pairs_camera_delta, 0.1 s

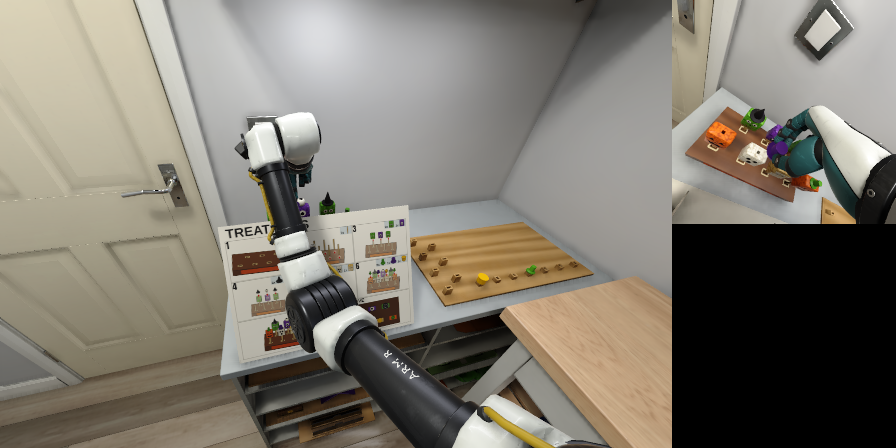R -113 -68 648, -3 79 61, -24 -60 76, 14, tips 15 30 125, 24 59 126, 7 60 125, -10 41 60, -22 40 54. Base. Head -23 33. Camera 579, 4 -79 -61

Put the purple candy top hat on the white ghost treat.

position x=+1 y=+0 z=+0 rotation rx=-0.1 ry=-0.2 rz=+0.2 grip=-14 thumb thumb_x=+2 thumb_y=+7 thumb_z=-1 index index_x=-1 index_y=-6 index_z=-2 middle middle_x=+0 middle_y=-1 middle_z=-1 ring ring_x=+0 ring_y=+0 ring_z=+0 little little_x=+0 little_y=+0 little_z=+0 | base forward=+2 left=+12 turn_left=+0.5
